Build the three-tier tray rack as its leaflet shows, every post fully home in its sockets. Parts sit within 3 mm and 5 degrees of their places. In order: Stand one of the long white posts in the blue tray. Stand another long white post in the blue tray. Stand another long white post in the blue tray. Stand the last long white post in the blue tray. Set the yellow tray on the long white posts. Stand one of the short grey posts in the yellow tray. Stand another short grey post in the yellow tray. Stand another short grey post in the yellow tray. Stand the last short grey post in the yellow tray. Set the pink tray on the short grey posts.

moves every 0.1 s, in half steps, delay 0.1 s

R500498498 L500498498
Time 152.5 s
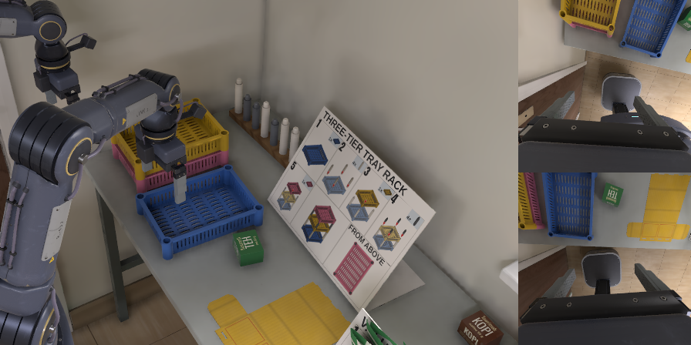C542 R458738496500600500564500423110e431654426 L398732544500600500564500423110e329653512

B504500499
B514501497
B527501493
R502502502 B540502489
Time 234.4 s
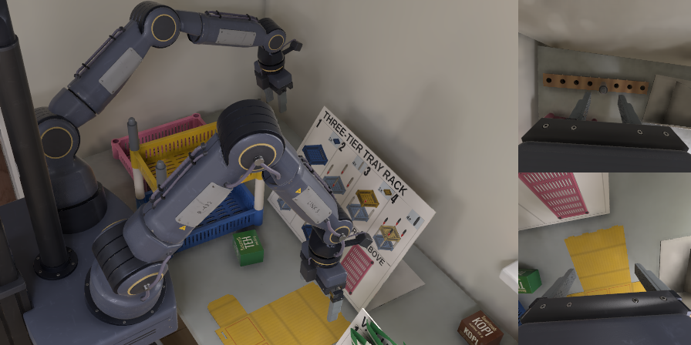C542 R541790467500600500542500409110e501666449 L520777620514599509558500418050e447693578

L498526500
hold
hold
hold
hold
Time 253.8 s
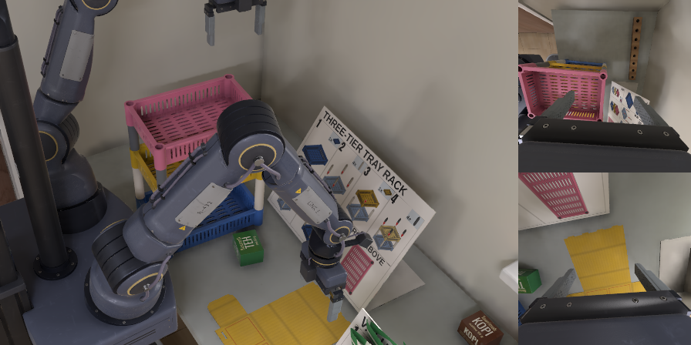C542 R541790467500600500542500409110e501666449 L492700580499600499587501549110e421657550

hold
hold
hold
hold
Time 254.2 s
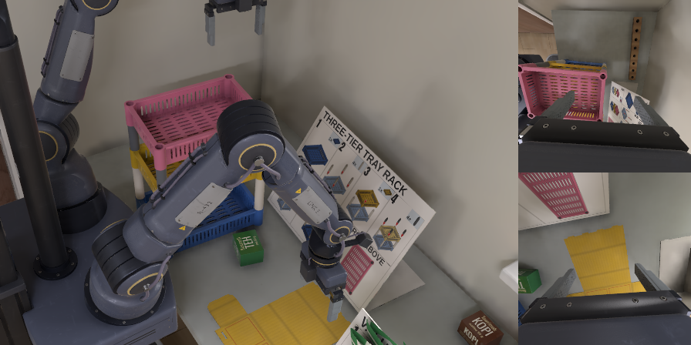C542 R541790467500600500542500409110e501666449 L492700580499600499587501549110e421657550

hold
hold
hold
hold
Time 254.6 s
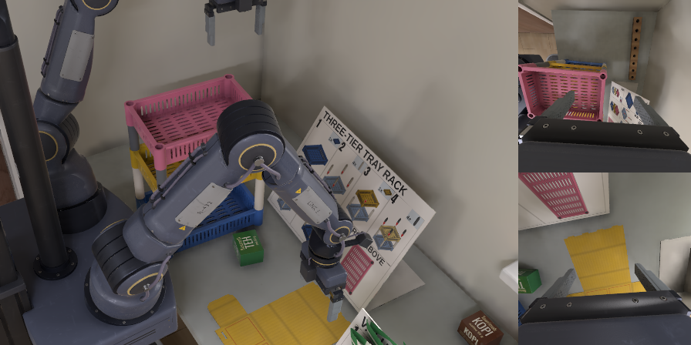C542 R541790467500600500542500409110e501666449 L492700580499600499587501549110e421657550

done
